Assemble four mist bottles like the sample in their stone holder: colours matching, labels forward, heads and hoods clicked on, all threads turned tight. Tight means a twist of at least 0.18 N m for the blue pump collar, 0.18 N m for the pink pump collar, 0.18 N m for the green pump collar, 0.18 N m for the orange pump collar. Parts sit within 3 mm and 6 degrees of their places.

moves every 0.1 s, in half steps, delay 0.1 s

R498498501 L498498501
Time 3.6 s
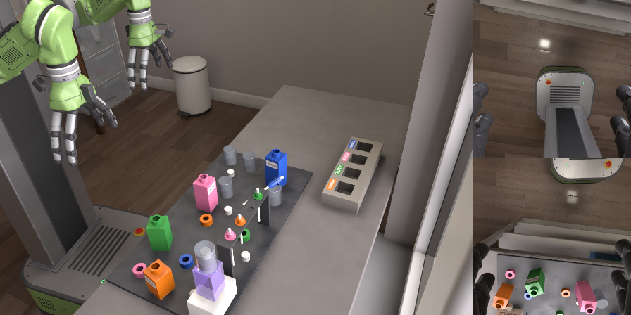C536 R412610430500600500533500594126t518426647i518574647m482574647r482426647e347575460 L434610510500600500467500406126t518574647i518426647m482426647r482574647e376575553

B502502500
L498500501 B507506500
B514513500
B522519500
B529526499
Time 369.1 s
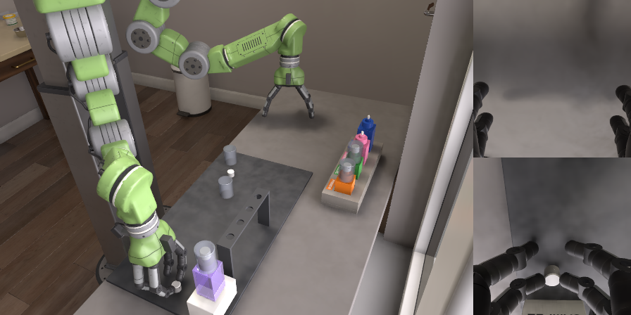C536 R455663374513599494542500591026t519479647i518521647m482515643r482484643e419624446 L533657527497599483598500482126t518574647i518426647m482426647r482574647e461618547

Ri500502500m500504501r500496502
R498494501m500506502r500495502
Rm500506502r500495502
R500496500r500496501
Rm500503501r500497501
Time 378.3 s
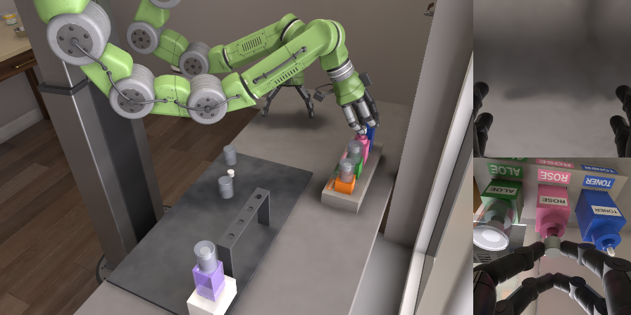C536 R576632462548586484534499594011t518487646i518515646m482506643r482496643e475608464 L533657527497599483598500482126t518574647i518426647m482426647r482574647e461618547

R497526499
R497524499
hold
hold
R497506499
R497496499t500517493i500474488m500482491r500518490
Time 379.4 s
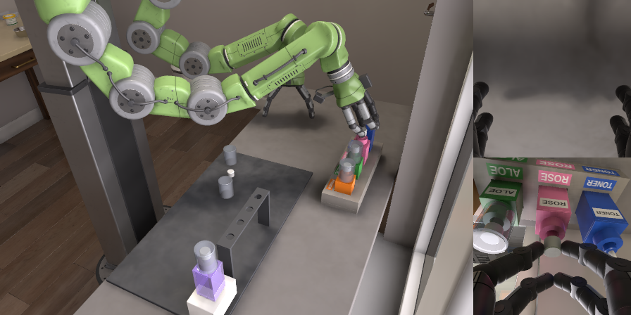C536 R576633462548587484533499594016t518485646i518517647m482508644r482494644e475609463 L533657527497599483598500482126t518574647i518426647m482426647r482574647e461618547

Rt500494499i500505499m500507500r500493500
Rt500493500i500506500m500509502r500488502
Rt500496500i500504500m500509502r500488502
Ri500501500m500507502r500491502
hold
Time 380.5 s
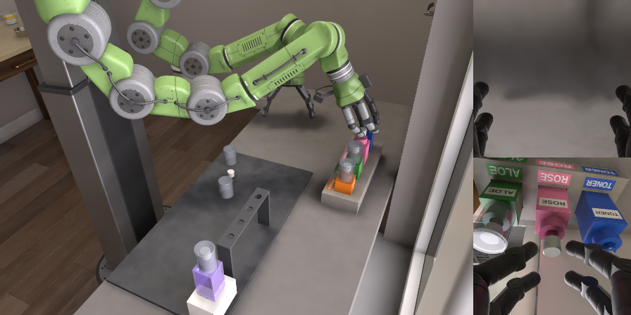C536 R576633462548587484533499594027t518478646i518522646m482521647r482479646e475609463 L533657527497599483598500482126t518574647i518426647m482426647r482574647e461618547

R484456495m500501500r500499500
R461460489501502502500
R435482482500502504500t500499500i500501500m500501500r500499500
R411498476500504504500m500501500r500499500
R394510473501506506500t500498500m500502500r500498500
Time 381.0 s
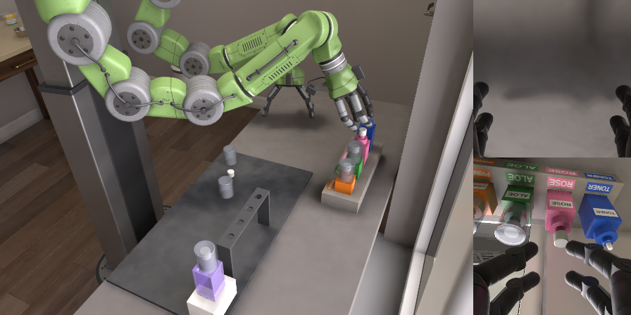C536 R569627460547587484533499594027t518478646i518522646m482522647r482478647e472609463 L533657527497598483598500482126t518574647i518426647m482426647r482574647e461618547

R386518475504508507500i500501500
R385520478502508508500t500498500i500502500m500502500r500498500
R386522479502508508500
R387522481502508508500t500498500i500502500m500502500r500498500
R387524481503508510500
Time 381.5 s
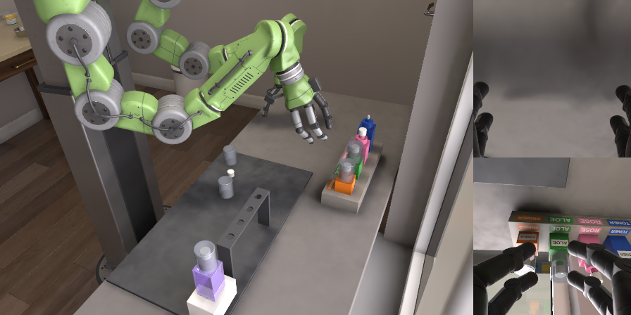C536 R541630454543589483539499592032t518476646i518524646m482524647r482476647e451619459 L533657527497598483598500482126t518574647i518426647m482426647r482574647e461618547

R385524482503508510500i500502500
R385524482503508510500t500499500m500501500r500499500
R385524482503508510500i500501500e398504494 Le500502500
R386526484502508508500
R386528484502506508500
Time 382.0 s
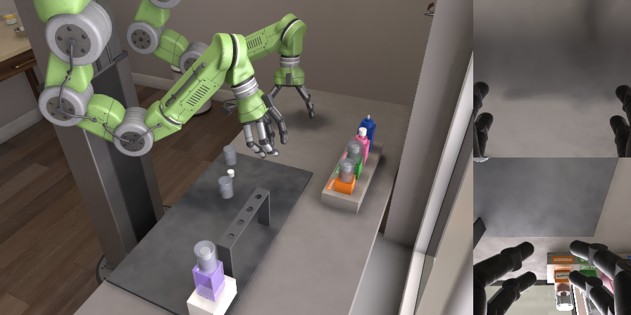C536 R512636449536592483544499590036t518474646i518526647m482526647r482474647e427624457 L533657527497598483598500482126t518574647i518426647m482426647r482574647e461618547

R387534486502506508500
R394536486502506508500
R415542487
R441542490500504504500
R468528494
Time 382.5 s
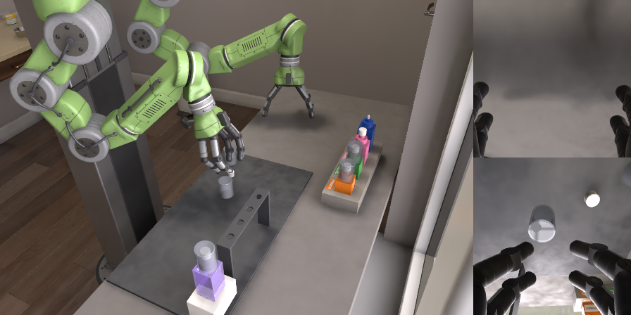C536 R485645445531593483548499588036t518474646i518526647m482526647r482474647e401627456 L533657527497599483598500482126t518574647i518426647m482426647r482574647e462618547

hold
R497502499
hold
R500502500
R502512499500498500500
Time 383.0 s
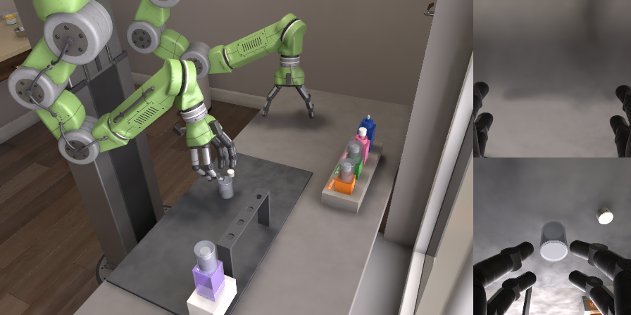C536 R481648445530594483549500587036t518474646i518526647m482526647r482474647e396628457 L533657527497599483598500482126t518574647i518426647m482426647r482574647e462618547

R504526498500494500500
R504536498500492500500
R505536497500492500500
R504532498
R504522498
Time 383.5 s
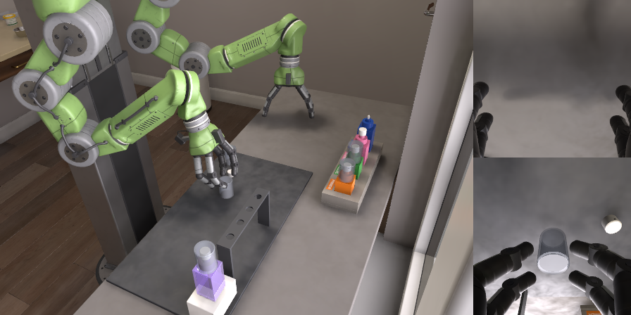C536 R483655444530594484545500589036t518474646i518526647m482526647r482474647e395631457 L533657527497599483598500482126t518574647i518426647m482426647r482574647e462618547

R500512500
hold
hold
Rt500502500i500497500m500497500r500503500
Rt500508500i500492500m500491500r500509500
Rt500511500i500488500m500487500r500512500
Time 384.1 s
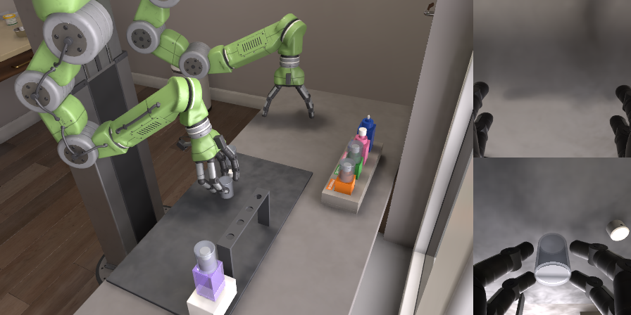C536 R483658444530594485545500590035t518474646i518526646m482526647r482474647e394632457 L533657527497599483598500482126t518574647i518426647m482426647r482574647e462618547

Rt500511500i500488500m500488500r500512500
Rt500501500i500497499m500496499r500504499
Rt500508496i500487494m500485493r500515493
Rt500514493i500479489m500477488r500523488
hold
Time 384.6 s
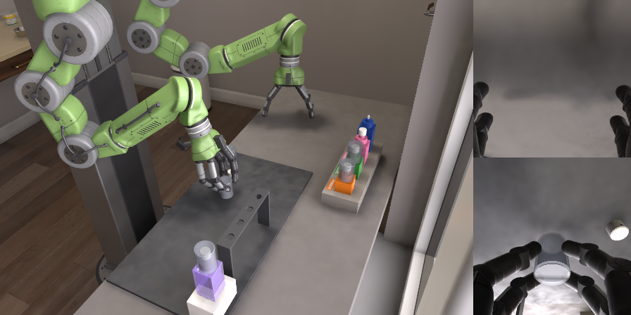C536 R483658444530594485545500589019t518482647i518517646m482517647r482483647e394632457 L533657527497599483598500482126t518574647i518426647m482426647r482574647e462618547

Rm500480491r500520491
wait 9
R500500500
hold
hold
hold
R502478504
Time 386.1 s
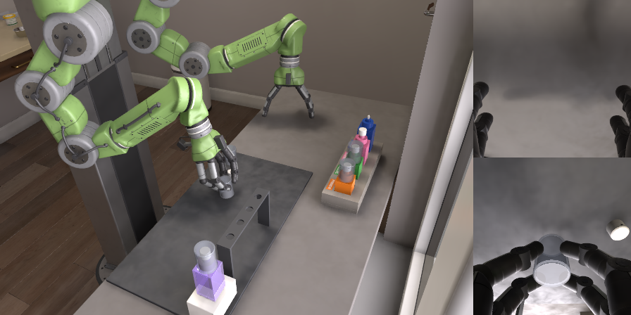C536 R483658444530594485545500589016t519484645i518516646m482515645r482485645e395632457 L533657527497599483598500482126t518574647i518426647m482426647r482574647e462618547

R510458506
R537448510
R565450514500502500500
R590452517500504500500i501480491m501482492r501519492
R601456518500504500500
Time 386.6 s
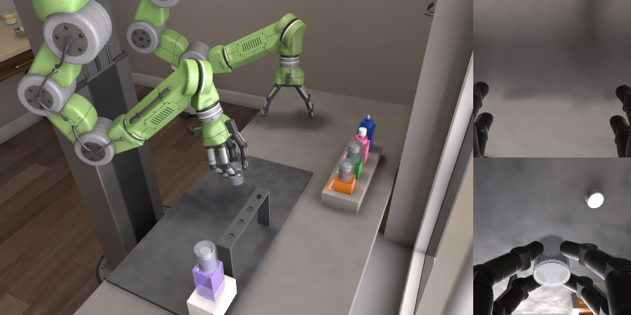C536 R493648446530594484546500589016t519484645i518516646m482515645r482485645e406630456 L533657527497599483598500482126t518574647i518426647m482426647r482574647e462618547

R606458518501504497500t499514494i501479490m501480491r501520491
R606460518501504497500t499516492i501476488m501477489r501523489
R606460518499506498500t499518491i501473486m501474487r501526487
R607460520499506498500t499518491i501472485m501473487r501527487
R607460522501506497500i501472485m501473487
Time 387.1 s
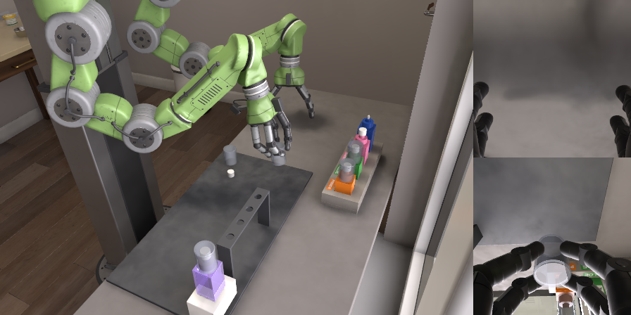C536 R521638451529594482550501587015t519485645i518516646m482515645r482485645e436623458 L533657527497599483598500482126t518574647i518426647m482426647r482574647e461618547

R606462523501504497500i501472485m501473487r501526488
R604462523501504497500
R604462523500504496500
R604460523500506496500
R603462526
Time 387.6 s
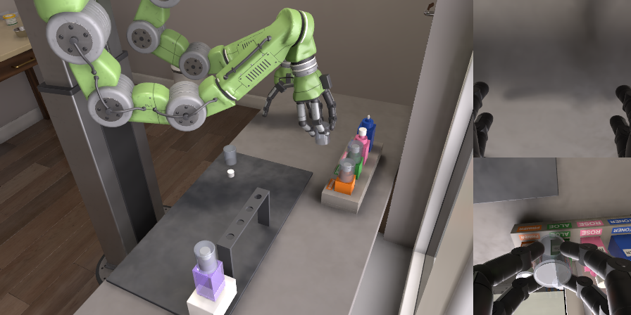C536 R548629457528594481554501584014t519485645i518516646m482514645r482486645e463611461 L533657527497599483598500482126t518574647i518426647m482426647r482574647e461618547

R597466527500502496500i501471485m501474487r501525488
R586474528500502496500
R564494524i501471485m501474487r501525488
R539512516501502497500i501471485m501474487r501525488
R517516507i501471485m501474487r501525488
